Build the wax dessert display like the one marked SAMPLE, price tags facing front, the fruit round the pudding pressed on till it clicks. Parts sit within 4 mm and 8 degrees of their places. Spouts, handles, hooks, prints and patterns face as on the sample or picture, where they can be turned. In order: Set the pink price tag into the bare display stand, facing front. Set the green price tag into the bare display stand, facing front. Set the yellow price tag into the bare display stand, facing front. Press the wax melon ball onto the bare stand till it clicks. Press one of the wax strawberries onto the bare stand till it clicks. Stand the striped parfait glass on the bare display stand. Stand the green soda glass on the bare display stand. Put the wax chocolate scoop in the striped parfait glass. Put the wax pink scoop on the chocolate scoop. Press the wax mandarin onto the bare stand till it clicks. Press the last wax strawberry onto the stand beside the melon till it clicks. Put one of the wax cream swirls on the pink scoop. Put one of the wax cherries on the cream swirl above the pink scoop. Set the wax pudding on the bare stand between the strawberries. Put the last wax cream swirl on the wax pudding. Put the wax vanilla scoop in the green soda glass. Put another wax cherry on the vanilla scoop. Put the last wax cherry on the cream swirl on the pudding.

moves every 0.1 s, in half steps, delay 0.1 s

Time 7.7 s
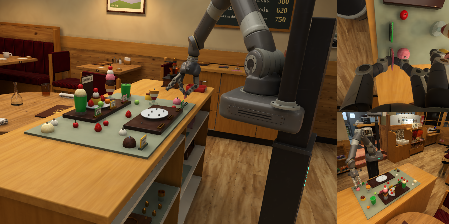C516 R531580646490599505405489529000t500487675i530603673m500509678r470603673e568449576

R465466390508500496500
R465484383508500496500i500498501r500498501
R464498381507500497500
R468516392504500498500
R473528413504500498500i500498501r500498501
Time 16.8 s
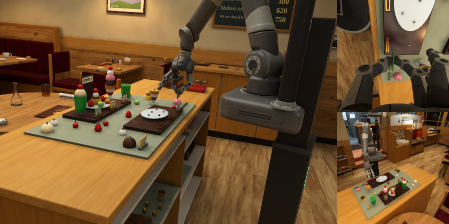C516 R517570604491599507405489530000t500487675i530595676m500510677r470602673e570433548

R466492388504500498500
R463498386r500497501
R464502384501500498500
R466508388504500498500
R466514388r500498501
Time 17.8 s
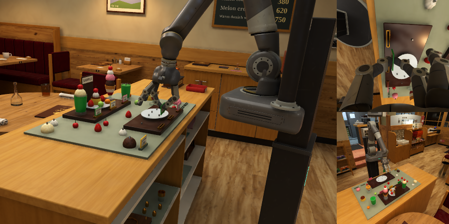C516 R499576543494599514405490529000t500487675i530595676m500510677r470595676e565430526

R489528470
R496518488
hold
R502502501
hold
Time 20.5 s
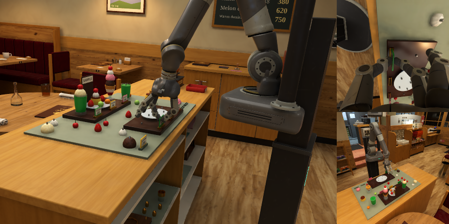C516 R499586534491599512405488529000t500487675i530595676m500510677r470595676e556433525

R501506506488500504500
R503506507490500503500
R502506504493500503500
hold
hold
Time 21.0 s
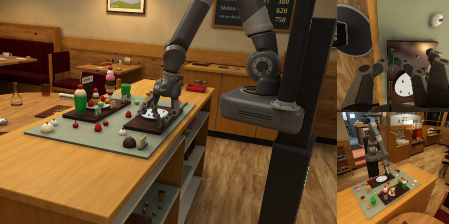C516 R499588535488599505405487530000t500487675i530595676m500510677r470595676e556433530

Rm500489496
Rt500504498m500495498
R500498500t500499500m500500499
Rt500498500m500501500
Rt500497500m500502500
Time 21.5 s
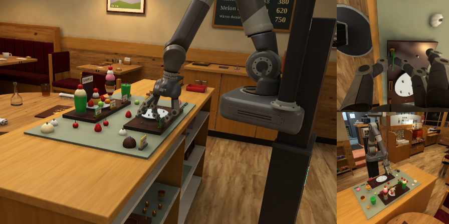C516 R499588535488599505405487530001t500486675i530595676m500511677r470595676e556433530

Rt500496500m500504500
R500498500t500495500i500510495m500506500r500510495
R500488497i500517491r500517491
R497478490t500497500i500519489r500517490
R489466470i500515490r500515490
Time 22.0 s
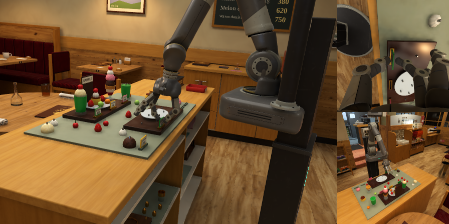C516 R499586534488599505405487530013t500481675i530607670m500517677r470607670e557432530

R481458447498500499500i500511492m500501500r500512491
R472460419t500499500i500509493r500510491
R465468400i500506494r500507494
R459480388i500504496
R460492386500498497500
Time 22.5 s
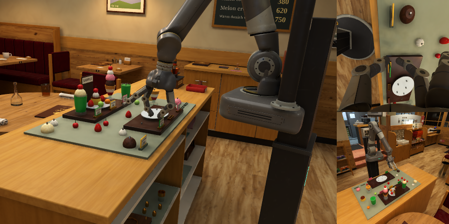C516 R492576514489599504405488530015t500480675i530622659m500518678r470624658e562430523

R465508397
R469522415
R480530445497500500500
R491530471
R497518490
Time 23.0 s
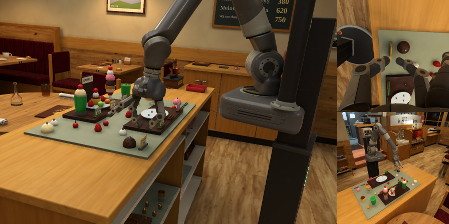C516 R484580491490599504405490529015t500480675i530624657m500518678r470625657e549435516

R500508500
hold
hold
hold
hold
hold
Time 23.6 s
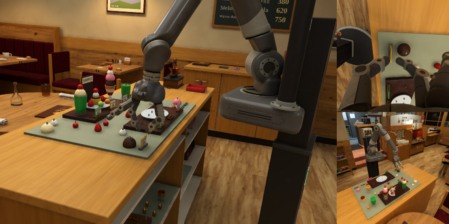C516 R484582491490599503405489529015t500480675i530624657m500518678r470625657e547436515

R500506500
R500516500
R500528500
R501538498
R503536500
R502526501t500503500m500497500
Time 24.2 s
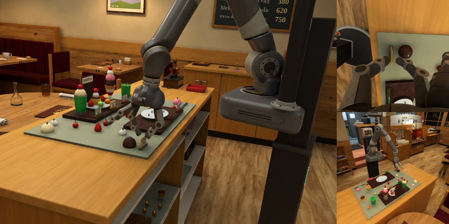C516 R484588490490599503405489529015t500480675i530624657m500518678r470625657e542439514

R500514500t500504500
R500506500m500496500
Rt500504500m500496500
Rt500504500
Rt500504500m500496500
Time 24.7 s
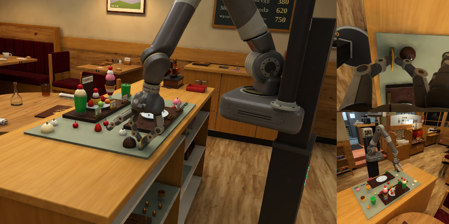C516 R484592490490599503405489529008t500483675i530624657m500514678r470625657e539441513

Rt500504500m500496500
Rt500504500m500496500
Rt500501499m500498499
Rt500504498i500496503m500493497r500497502
Rt500507496i500493506m500487494r500493506
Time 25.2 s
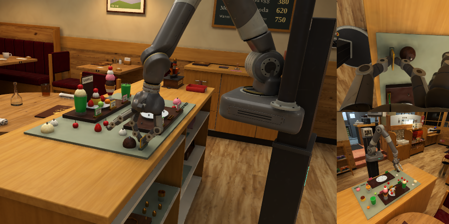C516 R484592490490599503405489529001t500487676i530624657m500511678r470625657e539441513

Rt500508496i500492506m500487494r500493506
Rt500509496i500492506m500487494r500492506
Rt500508497i500492506r500492506
R500492500i500492505r500492506
R500482503i500492505r500492505e511492515
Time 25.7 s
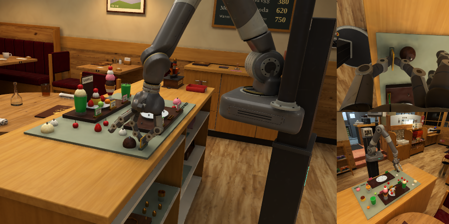C516 R484592490490599503405489529000t500488675i530614665m500510677r470614666e539441513

R503472510i500492505r500492505e521486519
R505464518i500492505r500494504
R511454537501500498500i500492504r500493504
R519452563i500491504r500495502
R526454584504500498500
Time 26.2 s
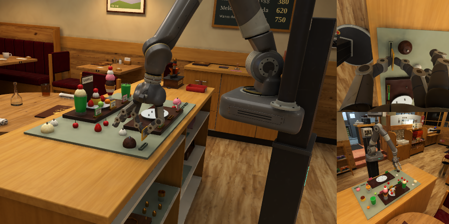C516 R485583495490599504405489529000t500488675i530601673m500510677r470604673e547436517

R529460598i500496502r500497501
R531468602504500498500r500495502
R532474608507500497500
R532480611507500497500
R532486608
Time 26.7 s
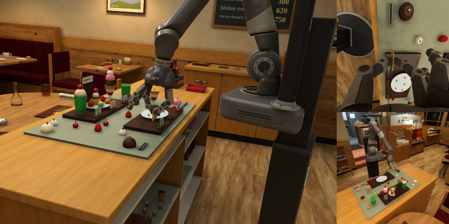C516 R493573522491599507405489528000t500488675i530595676m500510677r470596676e564430523

R532492608507500497500
R532498611
R531506610507500497500
R530514607507500497500
R528526593
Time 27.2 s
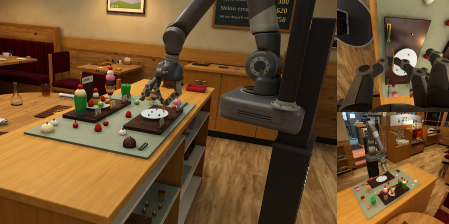C516 R502572553492599511405489528000t500488675i530594676m500510677r470595676e570428528

R521534574506502499500
R512536545
R505532521
R503520507
hold
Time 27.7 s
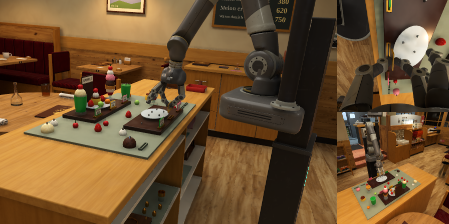C516 R507580570494599514405490529000t500488675i530594676m500510677r470595676e564431536

R500500500
hold
hold
hold
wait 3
R502500497
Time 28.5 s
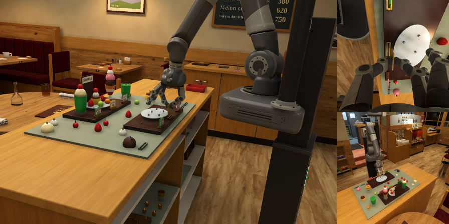C516 R507581571493599515405489528000t500488675i530594676m500510677r470595676e563432537

R505502493502500501500
R507504493
R507504493502500501500
R507504493504500501500
R507504493
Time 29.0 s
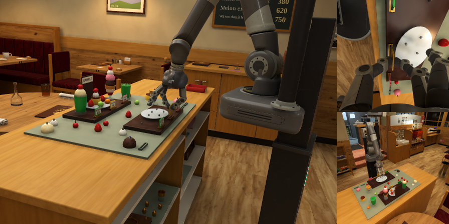C516 R509582569493598516405488528000t500488675i530594676m500510677r470595676e563431535

R503506495
R501508498
R498508499
R498508499
R500508497
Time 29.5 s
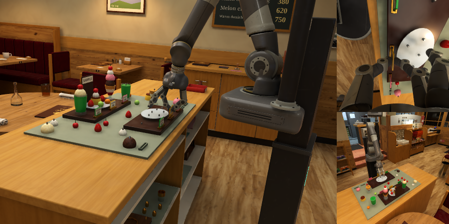C516 R509584568493598517405488528000t500488675i530594676m500510677r470595676e562432535

R500508497499500502500
R500508497
R500506500496500502500
R500504500493500503500
R500504503490500503500
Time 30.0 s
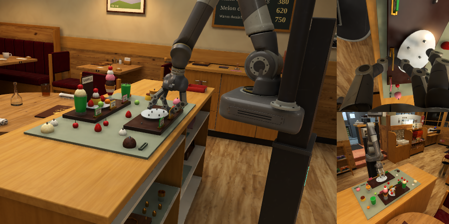C516 R509586567491598515405487528000t500488675i530594676m500510677r470595676e561432536

R502506504489500502500
R501508506489500502500
R501508506490500503500
R502506504495500504500
hold
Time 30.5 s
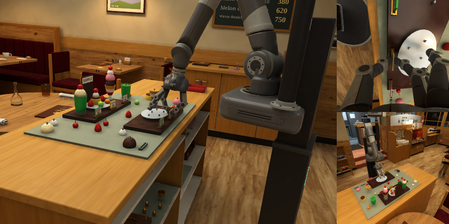C516 R510588569489599506405488529000t500488675i530594676m500510677r470595676e562434543

hold
hold
R500498500t500507498m500490496
Rt500502499m500496498
Rt500499500m500501500
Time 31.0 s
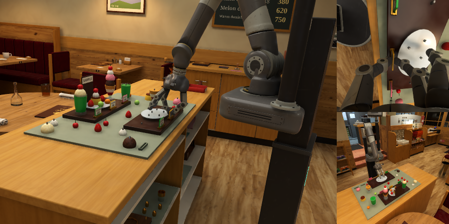C516 R510588569488599506405487529000t500488675i530594676m500510677r470595676e563434544

Rt500498500m500502500
Rt500497500m500503500
R500498500t500496500m500504500
R500488500t500495500i500513493m500505500r500513493
R499474502498498499500i500520489r500517491
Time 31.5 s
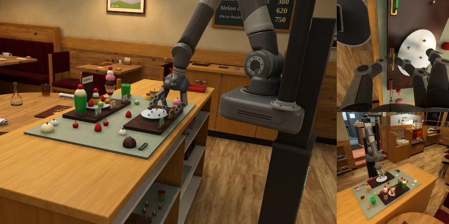C516 R510587569488599506405487529007t500484675i530595676m500514678r470595676e563434544

R490456515498488499500t500488500m500511500r500517490
R478444531498476499500t500487500i500514491m500512500r500515490
R463448552500462497500i500512491r500513490
R449460572499448494500
R442474582499440494500i500506495r500505495
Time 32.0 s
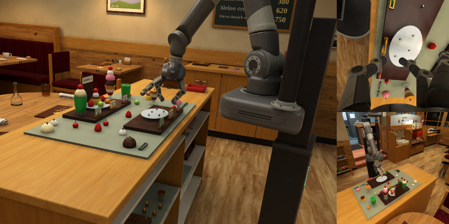C516 R503574577489599503401489506034t500470676i530620661m500527678r470621660e570432544

R441486583500440497500r500503498
R442494582500440497500
R442500582501438496500
R442506582502438497500
R442510582504440498500
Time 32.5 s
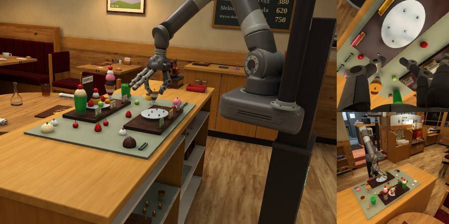C516 R487572600494600497414493449036t500469676i530625657m500528678r470625657e563442564

R441514581504440498500
R440518578504438498500
R442522579505438496500
R445526579506442499500
R449532572506446499500
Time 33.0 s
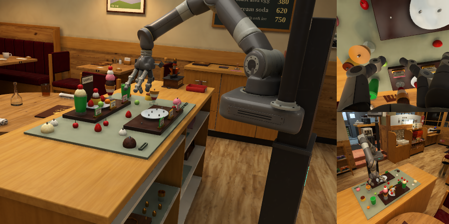C516 R471577623499600497457497410036t500469676i530625657m500528678r470625657e551462581

R457536561506454499500
R468536541504468501500
R483530525503482502500
R493516510
R497506500
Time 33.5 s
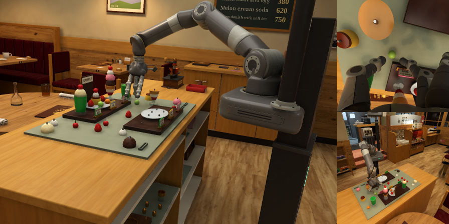C516 R463586635500600499488499401036t500469676i530625657m500528678r470625657e541479589

R498500499502500501500
hold
hold
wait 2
R501508498
R501516498
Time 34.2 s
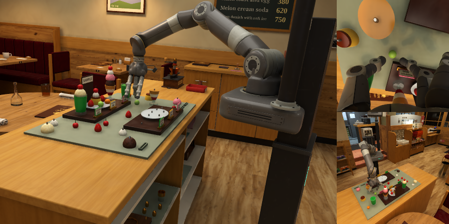C516 R462586635500600500488500401036t500469676i530625657m500528678r470625657e541480589

R500528500
R500538500
R500536500
R500528500t500503500m500497500
R500514500t500504500m500496500
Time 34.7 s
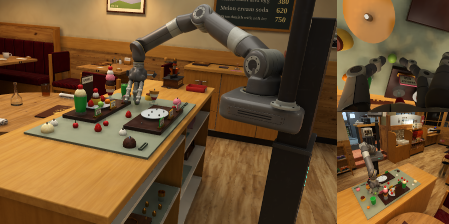C516 R463594635500600500488500401036t500469676i530625657m500528678r470625657e540483590

R500506500t500504500
Rt500504500m500496500
Rt500504500m500496500
Rt500504500m500496500
Rt500499500m500501500
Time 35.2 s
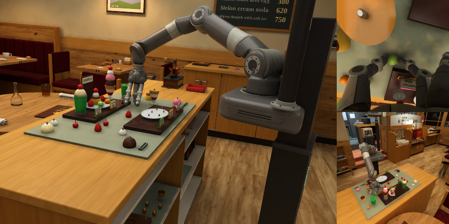C516 R462596635500600500488500401026t500474676i530625657m500523678r470625657e540485590

Rt500507498i500498502m500488496r500498502
Rt500516494i500495505m500475489r500494505
Rt500523491i500492507m500466484r500493506
Ri500492507m500468485r500492506
Rt500523491i500492506m500468485r500492506
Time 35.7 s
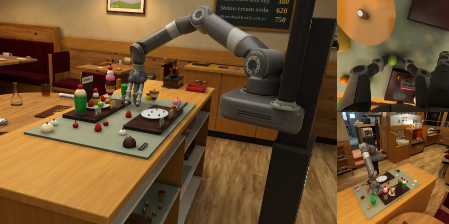C516 R462596635500600500488500401021t500476675i530619662m500520677r470619662e540485590

Ri500492506r500492506
R501498498i500493505r500492505
R502488497500502500500t500522491i500493504r500492505
R505474493i500497502r500492505
R511458474500504500500i500496502r500492505e520460492
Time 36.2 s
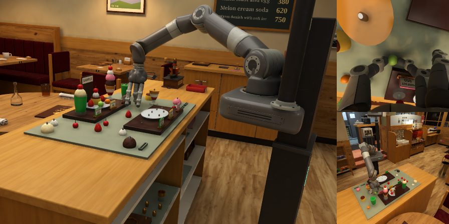C516 R463595635500600500487500401021t500477675i530607671m500520677r470606670e540484590

R521448449498508499500i500495503r500493504
R534444424500510500500
R544450403500514500500
R547458391498516499500
R548468390498516499500
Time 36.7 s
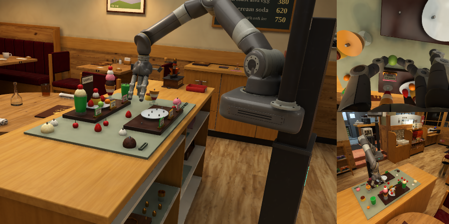C516 R471581615499600501478500403021t500477675i530602674m500520677r470599675e549464583

R549478388498516499500
R552484385498516499500
R552490385498516499500
R549496385497516498500
R544506396497514498500
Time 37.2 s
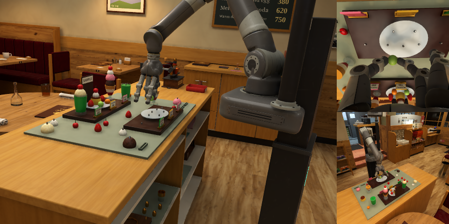C516 R485576583499600501462500407021t500477675i530602674m500520677r470599675e559445566

R539516413498512499500
R527524438498508499500
R514526466498506499500
R505520486
hold
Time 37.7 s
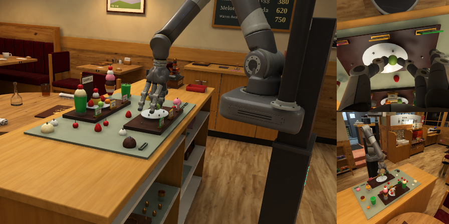C516 R493581566500600500454500411020t500477675i530602674m500520677r470599675e560439556

hold
R500500500
hold
hold
hold
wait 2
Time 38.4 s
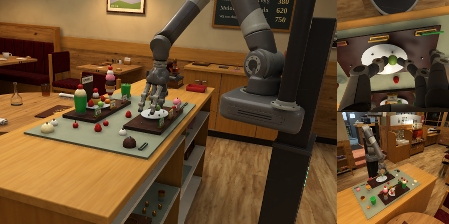C516 R493582565500600500454500411020t500477675i530602674m500520677r470599675e559440556

R504500498
R510502497
R512506496
R511510495502500501500
R507512497
R503514500
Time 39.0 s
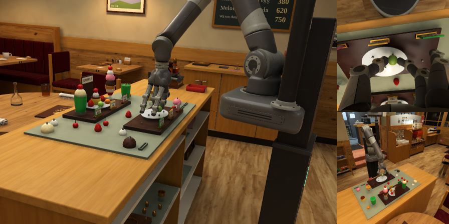C516 R495583565500600500454500411020t500477675i530602674m500520677r470599675e560439556

R500516500
R500516500
R500514500
R500512500
R500508500
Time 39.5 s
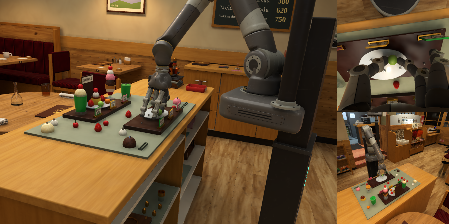C516 R496587564500600501454500411020t500477675i530602674m500520677r470599675e557441557

hold
hold
R500510500
R500518500
R500524500
R500530500
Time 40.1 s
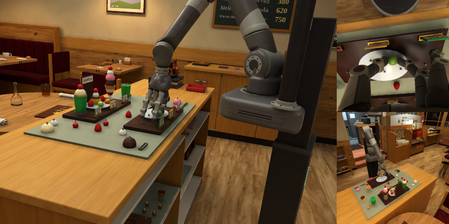C516 R496588564499600501454500411021t500477675i530602674m500521677r470599675e556441558

R500532500
hold
R500524500
R500516500
R500510500
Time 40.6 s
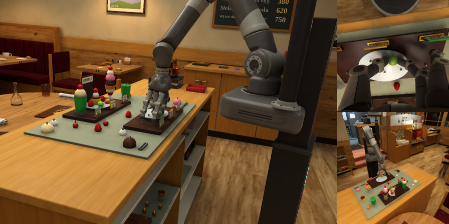C516 R496589564499600501454501411021t500477674i530602674m500521676r470599675e556442558

R500504500
R500504500
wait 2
R500502500t500511496m500482494
R500500500t500500499m500499500
R500500500t500499500m500501500
R500498500t500498500m500502500
R497492500t500497500m500503500
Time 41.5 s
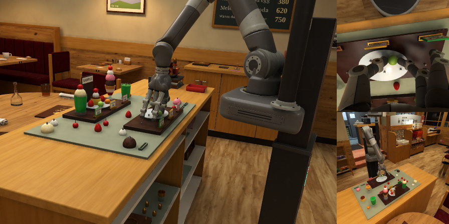C516 R496588564500600500454500411024t500475675i530602674m500522677r470599675e557441558

R493482503
R478468507i500504498m500502500r500505497
R459460513t500497501i500513492m500503501r500515491
R433464522t500497501i500512492m500504501r500519487
R412474528t500497501i500509494r500515490
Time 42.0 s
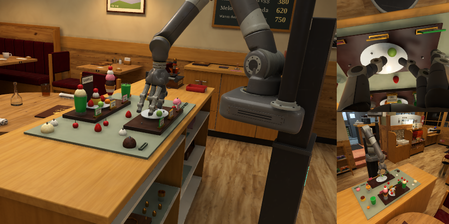C516 R491582566499600501454500411030t500472675i530607671m500526677r470604672e558440557

R399488532i500505496r500512491e450544536
R397500532t500498500i500505496r500507494e442554537
R412516528i500507494m500501500r500504496e440554526
R431530522i500508493r500503497
R456532513r500503497
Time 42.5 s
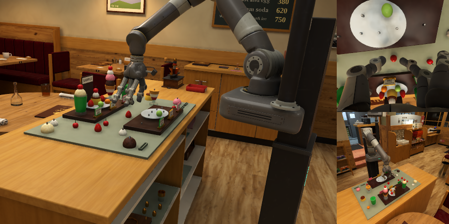C516 R465580574500600500454500411037t500469676i530618663m500529678r470621661e544452565

R478530507
R493518503
R500508500i500501499r500503497
hold
Rr500503497
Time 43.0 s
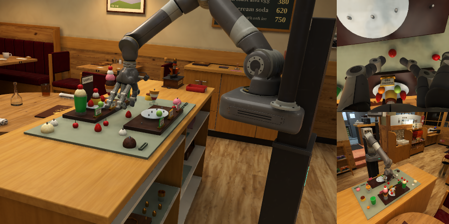C516 R458586576500600500454500411038t500468676i530624657m500529678r470619662e538459567

Rr500503497
Rr500503497
Rr500503497
Rr500504496
hold
Rr500506495
hold
R500506500
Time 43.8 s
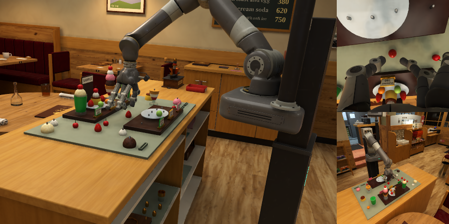C516 R458586576500600501454500411038t500468676i530625657m500529678r470616664e538458567

R500516500498500499500r500505496
R501528498r500505496
R503538500r500505496
R503536500500498500500r500504496
R500528500t500504500m500496500r500503497
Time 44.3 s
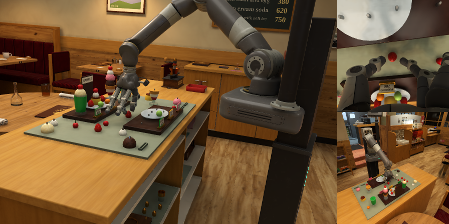C516 R459593576500600500455500411038t500468676i530625657m500529678r470622659e536461568

R500516500
R500506500t500504500m500496500
Rt500504500m500496500
Rt500504500m500496500
Rt500504500m500496500
